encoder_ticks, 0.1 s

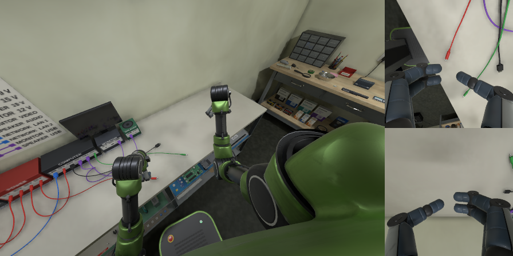R joints 16 24 117 -21 -102 -135, 584 -381 1045, 27 12 -96, -39 92 0, 16, tips 0 -17 130, 12 16 130, -12 16 130. L joints -27 0 139 -11 -98 -168, 418 72 979, 4 -2 -100, 98 -17 4, 24, tips 0 21 130, 12 -20 130, -12 -20 131. Torso joints 600. Base. Head -24 50. Camera 104 -33 1601, 58 -26 -77, -41 -91 0
2232,2324,3384,1804,882,515,16,0,-17,130,12,16,130,-12,16,130,1739,2045,3632,1922,937,133,24,0,21,130,12,-20,130,-12,-20,131,600,0,0,2048,1774,2618

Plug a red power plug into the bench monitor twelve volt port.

2232,2324,3384,1804,882,515,16,0,-17,130,12,17,130,-12,15,130,1738,1978,3567,1921,1068,151,25,0,22,129,12,-20,130,-12,-20,131,600,0,0,2048,1774,2618
